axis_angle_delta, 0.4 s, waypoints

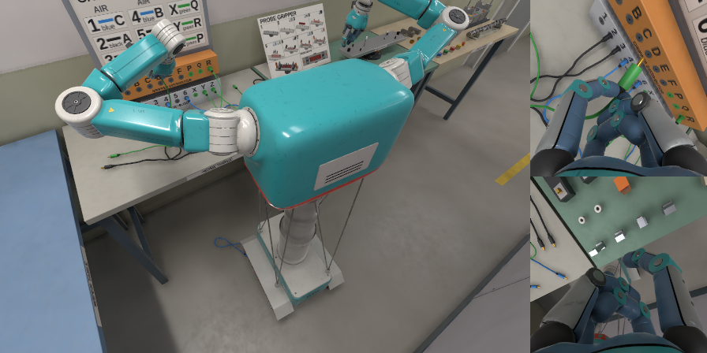R 400 -404 1118, 19 7 -98, -92 -33 -20, 0, tips 0 18 96, 15 0 123, 0 -16 67, -15 0 123. L 469 356 1126, 61 23 -75, 70 27 66, 0, tips 0 -17 95, 8 0 120, 0 16 68, -6 0 120. Base. Camera -424 404 1597, 55 -29 -78, -45 -89 1

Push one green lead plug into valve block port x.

right position: 0.0 0.0 -0.1; rotation: -0.28 -0.54 -0.79 0.6; thumb: 0.0 0.5 -1.2; index: 0.0 0.0 0.0; middle: 0.0 0.0 0.8; ring: 0.0 0.0 0.0
left position: 2.2 -9.0 -6.0; rotation: -0.03 0.09 -1.00 11.3; thumb: 0.0 -0.6 -1.1; index: -1.3 0.0 -0.8; middle: 0.0 0.1 0.8; ring: 1.4 0.0 -0.8
base: 0.0 0.0 0.0
